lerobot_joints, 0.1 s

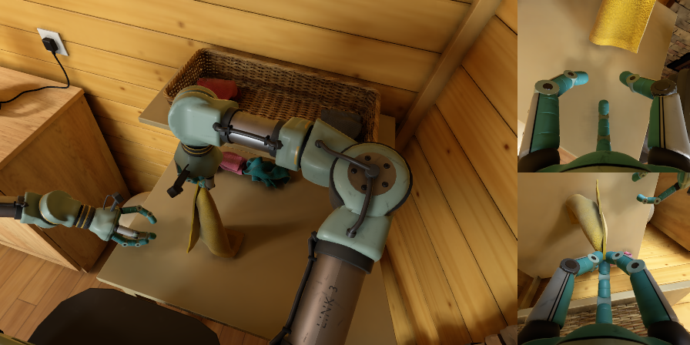R joints 113 12 -100 97 129 -89 54, 488 36 309, 16 12 -98, 56 81 19, 0, tips 0 -8 148, 7 5 149, -6 4 148. L joints 67 67 -108 111 -36 16 -137, 421 184 73, 28 -80 -53, -47 -60 65, 53, tips 0 34 147, 29 -17 147, -30 -17 147. Torso joints 348. Base. Camera 118 -174 874, 60 13 -79, 29 -95 7
{"right_j1.pos": 112.5, "right_j2.pos": 12.2, "right_j3.pos": -100.0, "right_j4.pos": 97.0, "right_j5.pos": 129.1, "right_j6.pos": -88.6, "right_j7.pos": 54.3, "right_grip.pos": 0, "right_thumb_x.pos": 0.0, "right_thumb_y.pos": -8.5, "right_thumb_z.pos": 148.2, "right_index_x.pos": 7.1, "right_index_y.pos": 5.3, "right_index_z.pos": 148.5, "right_middle_x.pos": -5.7, "right_middle_y.pos": 4.4, "right_middle_z.pos": 148.5, "left_j1.pos": 66.8, "left_j2.pos": 66.7, "left_j3.pos": -107.7, "left_j4.pos": 111.5, "left_j5.pos": -35.8, "left_j6.pos": 16.4, "left_j7.pos": -137.3, "left_grip.pos": 37, "left_thumb_x.pos": 0.0, "left_thumb_y.pos": 34.4, "left_thumb_z.pos": 146.9, "left_index_x.pos": 29.4, "left_index_y.pos": -16.9, "left_index_z.pos": 146.6, "left_middle_x.pos": -30.0, "left_middle_y.pos": -17.4, "left_middle_z.pos": 146.8, "t1.pos": 348.0, "forward.pos": 0.0, "left.pos": 0.0, "turn_left.pos": 0.0}

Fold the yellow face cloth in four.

{"right_j1.pos": 112.5, "right_j2.pos": 12.2, "right_j3.pos": -100.0, "right_j4.pos": 97.0, "right_j5.pos": 129.0, "right_j6.pos": -88.6, "right_j7.pos": 54.3, "right_grip.pos": 14, "right_thumb_x.pos": 0.0, "right_thumb_y.pos": 12.8, "right_thumb_z.pos": 136.1, "right_index_x.pos": -17.8, "right_index_y.pos": -10.1, "right_index_z.pos": 129.4, "right_middle_x.pos": 18.5, "right_middle_y.pos": -10.5, "right_middle_z.pos": 129.4, "left_j1.pos": 71.0, "left_j2.pos": 66.1, "left_j3.pos": -113.3, "left_j4.pos": 111.5, "left_j5.pos": -26.3, "left_j6.pos": 15.2, "left_j7.pos": -145.5, "left_grip.pos": 35, "left_thumb_x.pos": 0.0, "left_thumb_y.pos": 32.4, "left_thumb_z.pos": 146.9, "left_index_x.pos": 27.4, "left_index_y.pos": -15.9, "left_index_z.pos": 146.6, "left_middle_x.pos": -28.0, "left_middle_y.pos": -16.4, "left_middle_z.pos": 146.8, "t1.pos": 348.4, "forward.pos": 0.2, "left.pos": 0.0, "turn_left.pos": 0.0}
